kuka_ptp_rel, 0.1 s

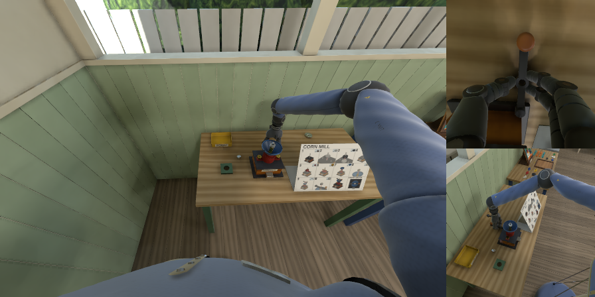R joints 89 19 -131 58 -57 22 -145, 935 -266 783, -8 -1 -100, 15 -99 0, 17, tips 0 -20 176, 15 19 178, -15 20 178. Torso joints 800. Base. Camera 138 3 1614, 67 8 -74, 11 -99 0

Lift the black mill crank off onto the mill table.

PTP_REL {A1 0.18, A2 0.09, A3 0.04, A4 0.24, A5 -0.10, A6 -0.04, A7 0.06}
GRIP(20.7)
SET_thumb({thumb_x 0.0, thumb_y -1.7, thumb_z 0.3})
SET_index({index_x 0.0, index_y 2.3, index_z 0.0})
SET_middle({middle_x 0.0, middle_y 2.3, middle_z 0.1})
